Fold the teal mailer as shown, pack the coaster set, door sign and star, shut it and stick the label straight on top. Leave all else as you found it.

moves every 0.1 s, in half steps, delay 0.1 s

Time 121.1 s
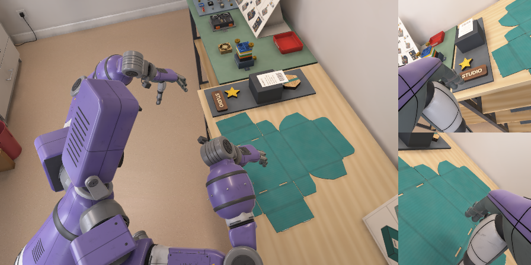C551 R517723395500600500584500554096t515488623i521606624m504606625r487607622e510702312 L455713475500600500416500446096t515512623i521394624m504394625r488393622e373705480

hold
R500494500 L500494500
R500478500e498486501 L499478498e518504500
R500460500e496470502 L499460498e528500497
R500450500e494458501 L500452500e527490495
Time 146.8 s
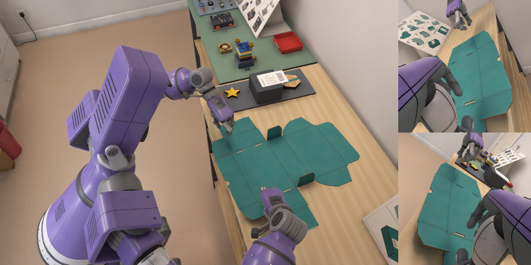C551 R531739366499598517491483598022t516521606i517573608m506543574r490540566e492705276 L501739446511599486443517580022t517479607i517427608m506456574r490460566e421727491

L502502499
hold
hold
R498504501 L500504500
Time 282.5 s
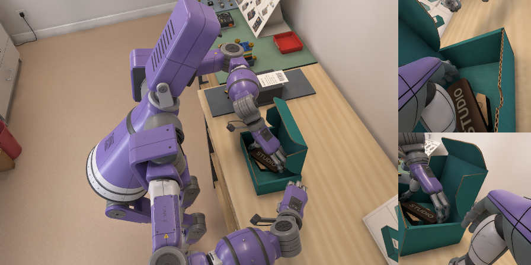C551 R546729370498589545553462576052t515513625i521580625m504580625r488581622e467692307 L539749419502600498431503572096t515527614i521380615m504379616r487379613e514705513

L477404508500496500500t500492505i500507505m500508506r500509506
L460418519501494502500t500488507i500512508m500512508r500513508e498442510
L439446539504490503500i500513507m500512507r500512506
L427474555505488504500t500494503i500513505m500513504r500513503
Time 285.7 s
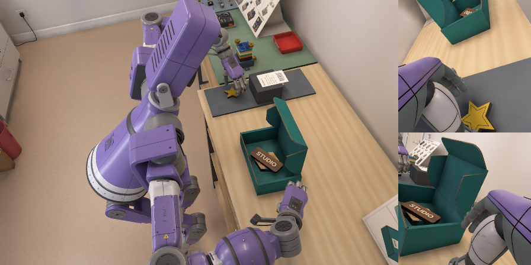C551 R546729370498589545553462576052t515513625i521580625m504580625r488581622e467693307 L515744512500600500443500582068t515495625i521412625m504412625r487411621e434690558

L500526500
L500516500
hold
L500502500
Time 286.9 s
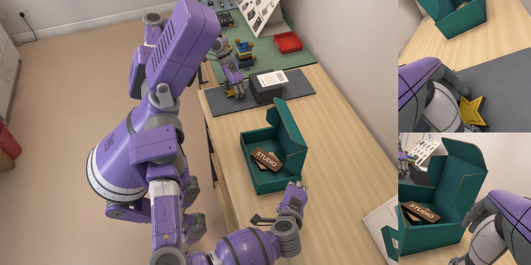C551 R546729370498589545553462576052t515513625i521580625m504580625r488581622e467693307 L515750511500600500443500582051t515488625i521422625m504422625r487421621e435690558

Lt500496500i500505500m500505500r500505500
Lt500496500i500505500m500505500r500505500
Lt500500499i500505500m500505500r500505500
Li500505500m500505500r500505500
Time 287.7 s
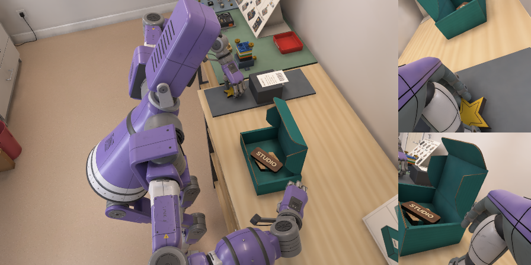C551 R546729370498589545553462576052t515513625i521580625m504580625r488581622e467693307 L515750511500600500443500582040t515488624i522432626m504433626r487433621e435690558

Li499507499m500507499r500504500
Li499506500r500504500
Li499506499m500507499r500504500
Li500507499m500507499r500505500
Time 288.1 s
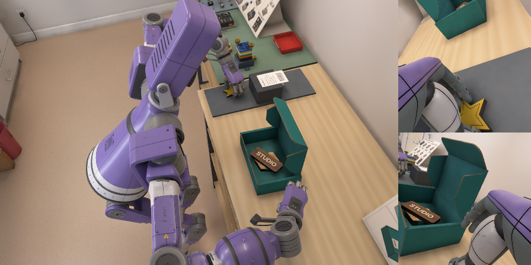C551 R546729370498589545553462576052t515513625i521580625m504580625r488581622e467693307 L515750511500600500443500582038t515490624i521436626m504437626r487438621e435690558

Lt500495500i500508499m501507499r500505500
Lm501508499r500505500
Li499508499r500505500
Li499509499m500509498r500505500
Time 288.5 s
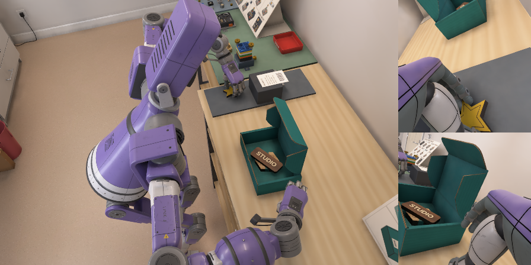C551 R546729370498589545553462576052t515513625i521580625m504580625r488581622e467693307 L515750511500600500443500582037t515492624i522440627m504441627r487444621e435690558

Li499509499r500504500
Lt500488500i499506498m501505498r500504500
Lt501481499i499509496m501506497
Lt501474497i499512494m501508495
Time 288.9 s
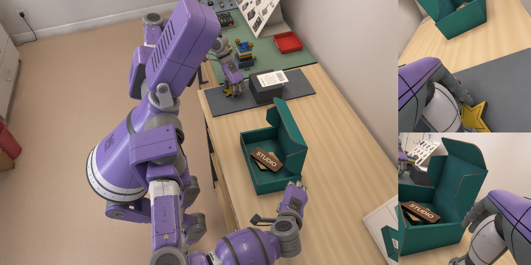C551 R546729370498589545553462576052t515513625i521580625m504580625r488581622e467693307 L515750511500600500443500582036t515493624i522442627m503443627r487450622e435690558

hold
hold
L500498500
L500488500
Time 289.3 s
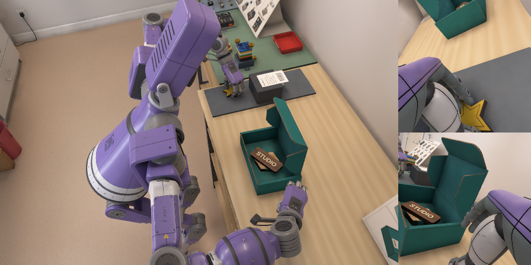C551 R546729370498589545553462576052t515513625i521580625m504580625r488581622e467693307 L515750512500600500443500582033t515491624i523443626m503442627r487450622e435690558

L500474500
L500448500
L500428500
L500448500
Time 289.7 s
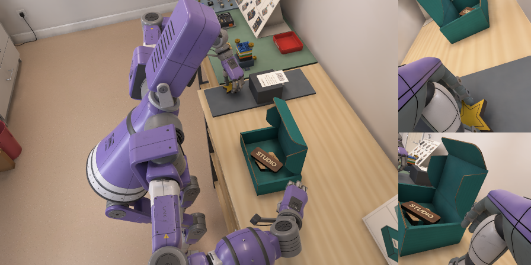C551 R546729370498589545553462576052t515513625i521580625m504580625r488581622e467693307 L515742512500600500443500582033t515490624i523443626m503442627r487450622e434690558

L500482500
hold
L500500500
L501492497
L501458493
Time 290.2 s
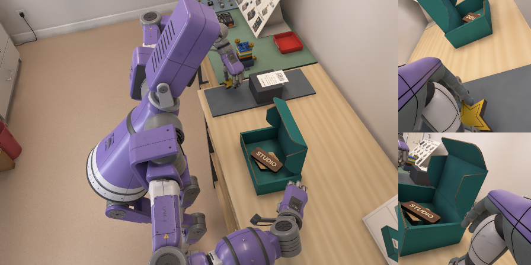C551 R546729370498589545553463576052t515513625i521580625m504580625r488581622e467693307 L515738512500600500443500582033t515490624i523443626m503442627r487450622e434689558

L502428483503500501500
L506438447508500507500
L510468413515500510500e596512506
L514490398516498512500e615508500
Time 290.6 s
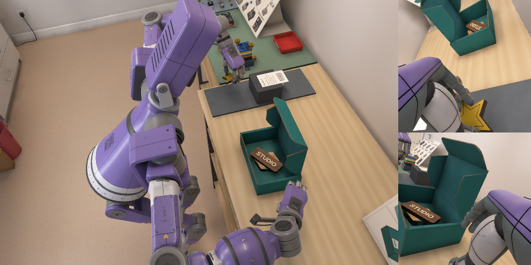C551 R546729370498589545553462576052t515513625i521580625m504580625r488581622e467693307 L515727506498600502443497582033t515490624i523443626m503442627r487450622e439690558

L514494390516498512500
L512496394516498512500
L512496394515500510500
L513498393515500510500
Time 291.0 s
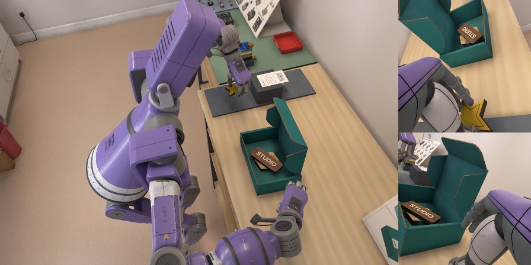C551 R546729370498589545553463576052t515513625i521580625m504580625r488581622e467693307 L518725485489598515443482580033t515490624i523443626m503442627r487450622e467691555

L513498393514496509500
L513500393503490501500
L513502396491482491500
L514504398483476484500
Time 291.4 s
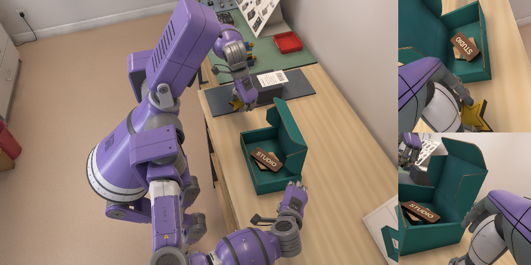C551 R546729370498589545553463576052t515513625i521580625m504580625r488581622e467693307 L520725462484596522442472576033t515490624i523443626m503442627r487450622e494689541

L515506401481474481500e552498445
L518508402478472480500
L524508404479474482500
L538514410485480485500
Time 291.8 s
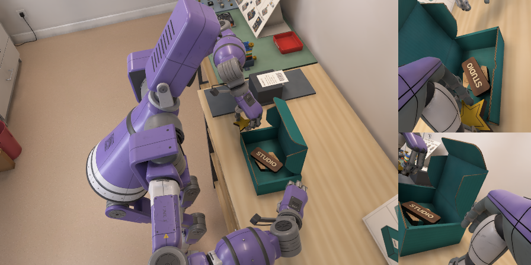C551 R546729370498589545553463576052t515513625i521580625m504580625r488581622e467692307 L523726443492599510428487568033t515490624i523443626m503442627r487450622e507688528

L555518416491488491500
L569524429495496496500
L572534444e523516449
L550556467
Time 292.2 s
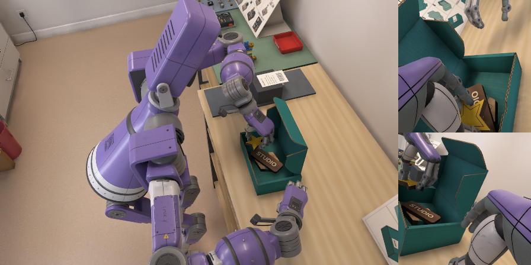C551 R546729370498589545553463576052t515513625i521580625m504580625r488581622e467692307 L535730422500600500419499559033t515490624i523443626m503442627r487450622e516692512

L526572486
L511560499
L504538503
L501516502
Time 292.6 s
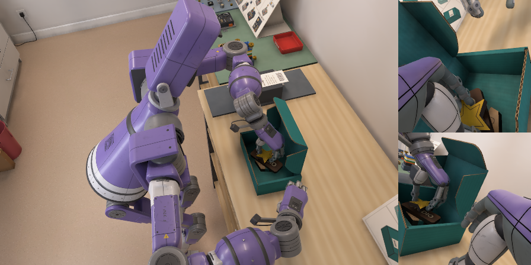C551 R546729370498589545553463576052t515513625i521580625m504580625r488581622e467692307 L542741417500600500419500559033t515490624i523443626m503442627r487450622e517699508

L498510501m501509496
Lt501484499i499502499m501500499r499491502
L501502502t500495500i499484501m500483500r497475502
Lt500504500i499473500m499471500r499468501
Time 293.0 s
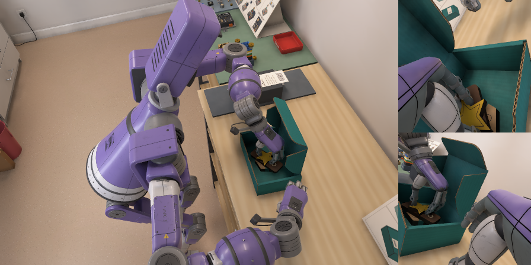C551 R546729370498589545553462576052t515513625i521580625m504580625r488581622e467692307 L542744418500600500419500559034t515490624i523442626m503441627r487448622e517701508

Lt500508500i499478499m500476499r501477499
Li499482498m501484497r503489498
Li499493499m502492497r501491498
Lt500501500m501498499
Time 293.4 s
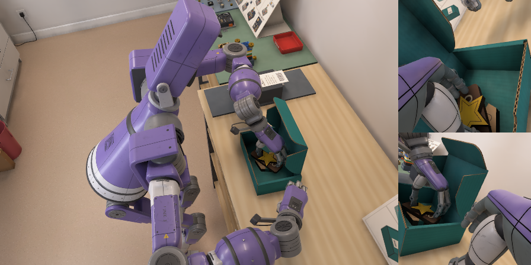C551 R546729370498589545553462576052t515513625i521580625m504580625r488581622e467692307 L542744418500600500419500559065t515494624i522414626m503412626r487418623e517701508

Lm501501501
Lr500499500
hold
Lm500501500
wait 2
R499512528 L497456499
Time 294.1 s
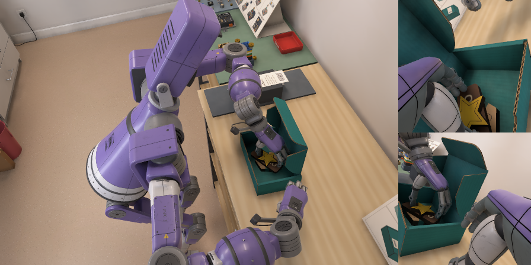C551 R546729370498589545553462576052t515513625i521580625m504580625r488581622e467692307 L542744418500600500419500559069t515495624i521412625m504411625r487411622e517701508

R500526555 L490412498500496500500t500502500i500498500m500497500r500497500e507444496
R499530566 L474400493500482500500t500505500i500495500m500495500r500494500e511430478
R497528563 L459404490500464500500t500505500i500495500m500495500e514432458
R498518539 L447410485501448502500e515426440
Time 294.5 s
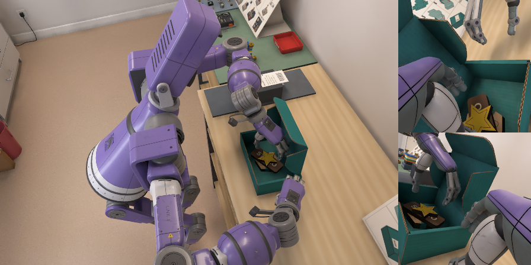C551 R546733379498589545553463576052t515513625i521580625m504580625r488581622e470692307 L540730417500600500416500555073t515497624i521409625m504409625r487408622e518692506

Re507500501 L448414483501442502500e509406427
L464408479500446500500e491376428
R499500498 L481402476502450499500e472358438
L498400474500456500500e461376439
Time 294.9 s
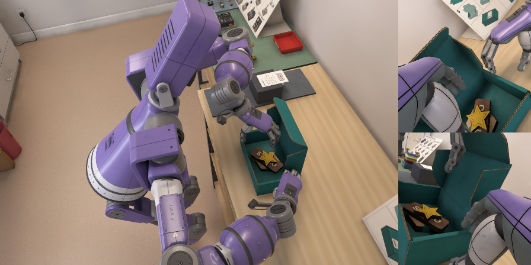C551 R546736384498589545553463576052t515513625i521580625m504580625r488581622e473692308 L530711414500600499402500519079t515500624i521406625m504406625r487405622e519671493

L513402473500458500500e465412442
L539412475500466500500e472440447
L565434481501476502500e477458460
L588458492500486500500e477464474
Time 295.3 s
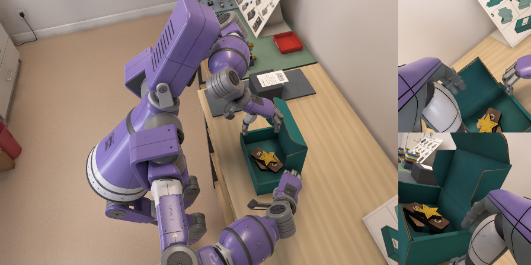C551 R546736384498589545553462576052t515513625i521580625m504580625r488581622e473692308 L533691408500600500401500489079t515500624i521406625m504406625r487405622e512651481

L598484498e486480482
L591518501e504508491
L575550501
L541582501
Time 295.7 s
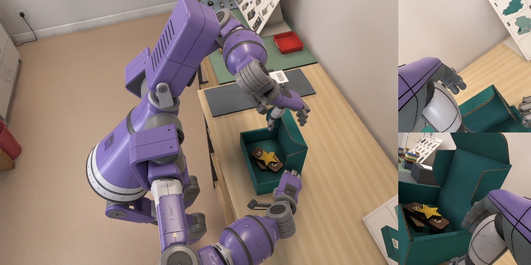C551 R546736384498589545553463576052t515513625i521580625m504580625r488581622e473692308 L551686407500600500402500482079t515500624i521406625m504406625r487405622e510647476

L512592501
L498564501
L497526499
hold
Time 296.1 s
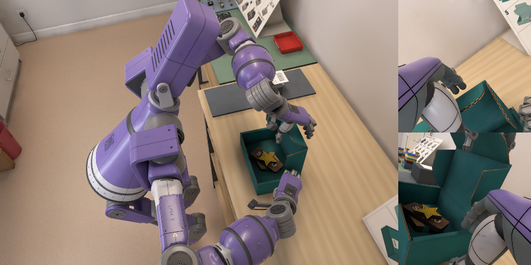C551 R546736384498589545553463576052t515513625i521580625m504580625r488581622e472692308 L556703407500600500401500483079t515500624i521406625m504406625r487405622e514655477

hold
R503512501
R503524501
R502526499 L490500498
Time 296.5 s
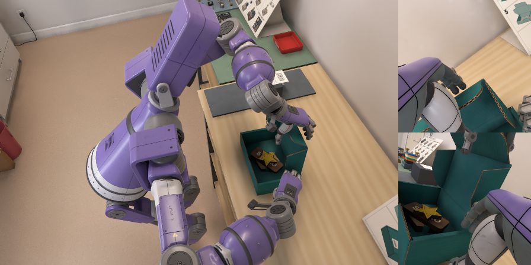C551 R546736384498589545553462576052t515513625i521580625m504580625r488581622e473692308 L556703407500600500401500483079t515500624i521406625m504406625r487405622e515656477

R502518499 L475500495
R500512500 L450506491502498495500
L431516485502498487500
R500510500 L424528484503500480500
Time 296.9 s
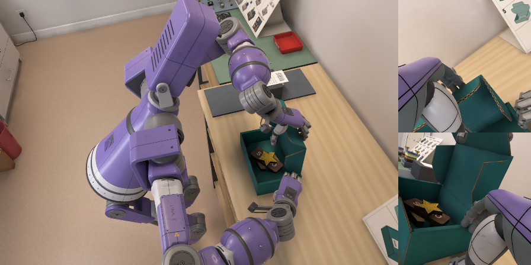C551 R546739384498589546553462576053t515513625i521582625m504580625r488581622e473692308 L551703406502600500402502482079t515500624i521406625m504406625r487405622e514655477

Ri499498501 L424538486506500477500
L433548488507500474500
Ri499497501 L440554489505500475500i500502500m500502500
L452556491504500478500e505526450
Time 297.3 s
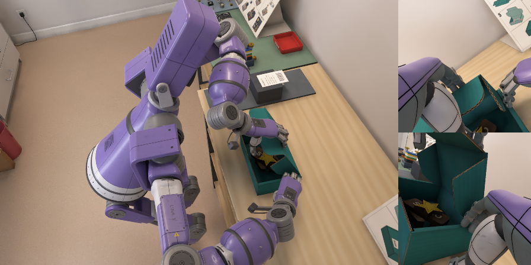C551 R546739383499588547553461575053t515513625i521582626m504580625r488581622e473693308 L536710403519598504404520482080t515500624i521405625m504405625r487405622e512652470

Ri499496500 L467554493503500485500e511540456
L492546498501500497500
L515532503498500510500i500502501
L531526506497500515500m499502501e521534527
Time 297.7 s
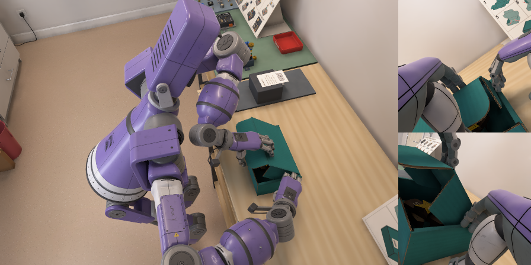C551 R546739383499588547553461575053t515513625i521582626m504580625r488581622e473693308 L528720402531595505407532483080t515500624i521406625m504406625r487405622e514658462

Ri499496499 L535524506498500517500e526548532
Ri499495499 L543524509496500522500
L548528509495500530500t500494501i500503500m500502500
L550532509495500534500t500489502i500506501m501505501
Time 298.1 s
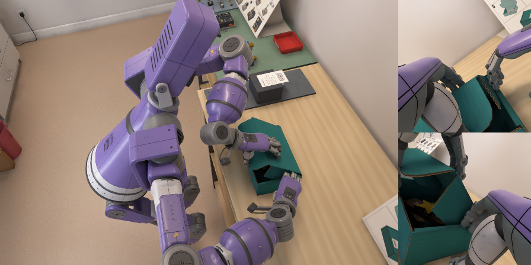C551 R546739384499589546553461575053t515513625i521582625m504580625r488581622e473693308 L534724403521598503404521483090t515506623i521402625m503402625r487404621e518665468

Ri499494500 L546532510495500532500t500486502i500508502m501506501
Ri499494500 L529528507i500508502
L511526503498500508500r500503501e509532509
Ri499494500 L500524500500500500500t499492501i500508501e507528501
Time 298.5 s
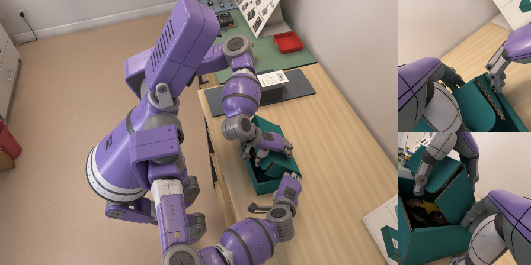C551 R546739384499588547553461575053t515513625i521581625m504580625r488581622e473693308 L542728404506600501402506483085t516502624i521402625m504402624r487404621e520670474

Ri499493500 L495526498500500500500e506526499
L490524498499500503500i500506501e504522495
L487522498499500503500t500496500i500504501m500503501
Ri499493500 L485516497t500498500i500501500m500501500r500501500
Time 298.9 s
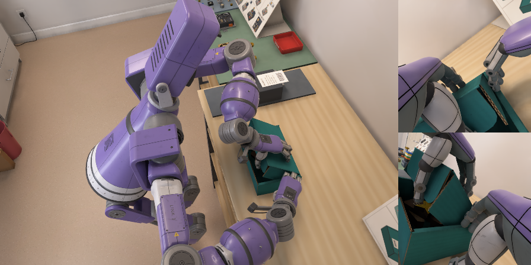C551 R546739384499588547553461575052t515513625i521581625m504580625r488581622e473693308 L541730404511599502402511483082t515500625i521403625m504403625r487405622e521673473

L483512498500500504500t500501500i500499500m500500499r500499500
L485510497499500507500t500501500i500499500m500501500r500498500
Ri499493500 L487508498498500510500i500502501r500501500
L490508498498500513500t501499501i500503501m500504501r500501500
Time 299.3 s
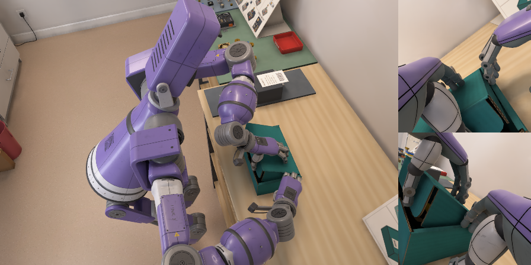C551 R547739384499588547553461575052t515513625i521581625m504580625r488581622e473693308 L538732404511599502402511483091t515504624i521397624m504397624r487401621e521675472

L490508498499500514500t501501501i500501501m500503501r500499500
Ri499493500 L490510498497500515500t500507499i500499500m500499501r500497501
L492514498497500515500i500500501m500501502r501496501
L495520498498500513500i500503502r501496501
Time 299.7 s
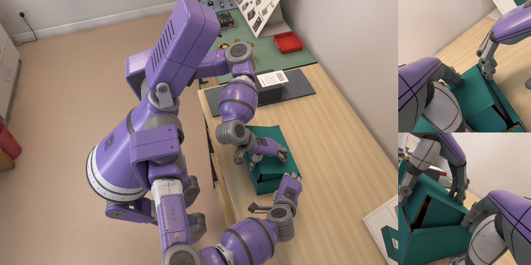C551 R547739384499588547553461575052t515513625i521581626m504580625r488581622e473693308 L537733404505600501402505482096t516506625i521393623m504392623r487398621e521676473

L499518498m500505502r500497500
Ri499492500 L500512500499500507500t500501500i500501501m500505503
L500508500m500506502r500500499
hold
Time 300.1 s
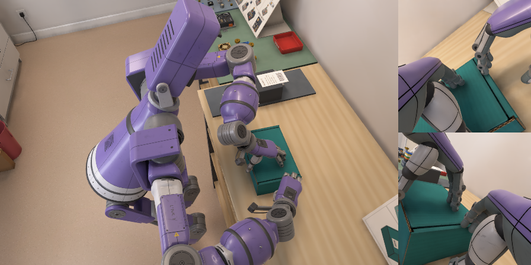C551 R547739384499588547553461575052t515513625i521581626m504580625r488581622e473693308 L536735403500600500402500482096t515510623i521396625m504391625r488394622e522678473

Ri499492499 Lm500507501
Lm500508501
hold
L500496500t500499500i500501500r500504500
Ri499493499 L500460504t500494501i500507500m500510500r500509500
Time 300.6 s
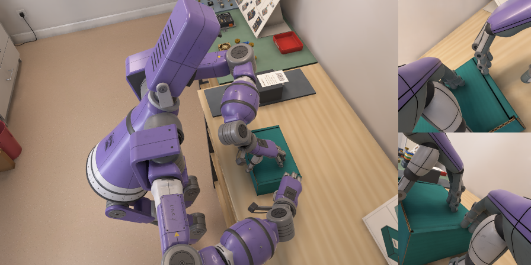C551 R547739384499588547553461575052t515513625i521580626m504580625r488581622e473693308 L536735403499600500402499482096t515511623i521397625m504393625r488394621e522678473

R501506502495498503500t500503500m500497500r500497500 L506422515t500490501i500509500m500511500r500513500e490446519
R505482509488494504500t500508500i500490500m500492500r500492500 L516426548498500508500t500486500i500508499m500511499r500513500e485432558
R511456521480488506500t500512500i500488500m500488500r500488500 L525450582498498517500t500488500i500509499m500512500r500513500e484446593
R523446544471482509500t500511500i500489500m500488500r500488500 L532472603495498521500t500489500i500511500m500512500r500513500e485480608
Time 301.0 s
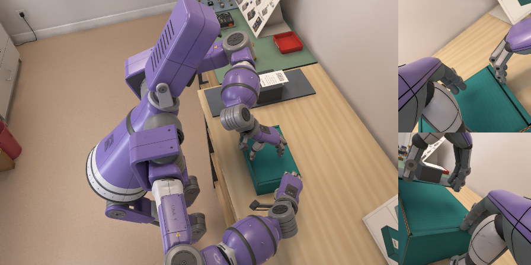C551 R547737385496590543551465579041t515518625i521573625m504575625r488576622e475692308 L537723410495600499402495482074t515498624i521409625m504409625r488410621e520669479

R529452564464476513500t500505500i500495500m500495500r500494500 L531482606495498521500t500488500i500512500m500512500r500513500e484504610
R531458572457474514500t500504500i500497500m500496500r500496500 L532488607495498521500t500488500i500512500m500512500r500512500e479514606
R528462566460476510500t500502499m500499500 L531490606497500520500t500490500i500512500m500512500r500512500
R517474541474486507500t501508498i500495499m500497499 L531490606497500520500t500490500i500511500m500510500r500504500
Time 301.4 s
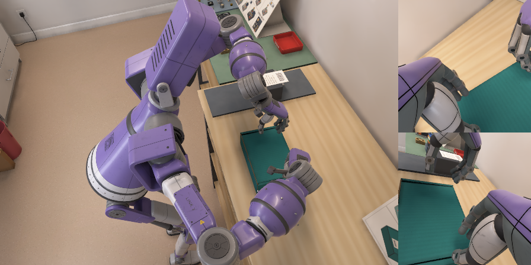C551 R553727396483597515538493592024t515527625i521565625m504566625r488567622e496688315 L544719432480598495404479481045t515484624i521424625m504424625r488426621e516668502

R506490515t500502500i500499500m500499500 L531490606497498520500t500491500i500505500m500505500r500504500
Rt500505499i500498499 L533494605497498520500t500497500i500503500m500503500
Rt499498501i500502501 L534496607497498520500m500501500
L536502606499500519500t500496499i500504499m500503499e470514550
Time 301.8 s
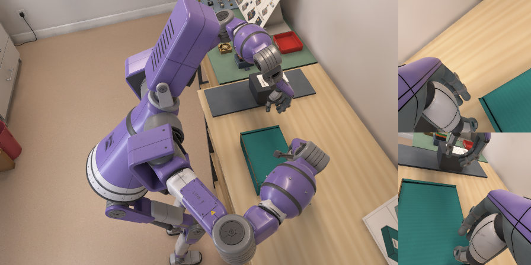C551 R554725400480598507534500594017t515532624i521563625m504564625r488566622e506684321 L550717455466594492408465482029t515476625i521432625m504432625r488432621e510672519

L537504607498500517500t500498500i500501500m500501500e472512542
L537508603497498515500t500496500i500502500m500501500e478512532
L537510603497498515500t500500501i500499500m500499500
L538512605497500515500t500501500i500499500
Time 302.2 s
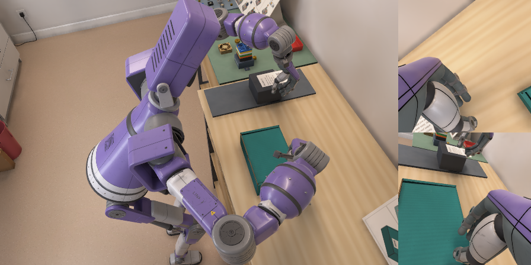C551 R554725400480598507534500594020t515529624i521565626m504564625r488566622e505685321 L557718477454588490414453482024t515473624i521434625m504433625r488432621e504675528

L538514605498500517500t500501500
L538514602499500514500
L538514602499500514500
L538516602499498514500
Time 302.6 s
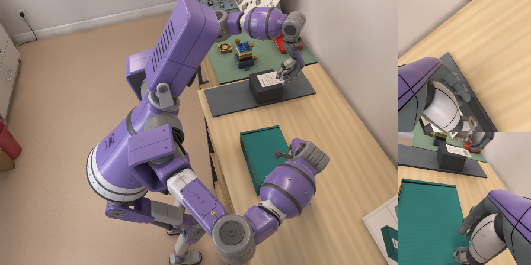C551 R554725400480598507534500594020t515529624i521565626m504564625r488566622e505685321 L565720499444582487420443483026t515474625i521433625m504432625r488432621e504679530

L538518593499498514500
L530522561498500510500
L522524529
L511516508
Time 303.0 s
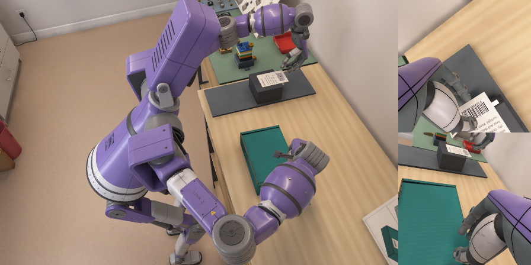C551 R554725400480598507534500594020t515529624i521565626m504564625r488566622e505685321 L572724515437576485426435484026t515474625i521433625m504432625r488432621e510681522

hold
L502502499
hold
hold
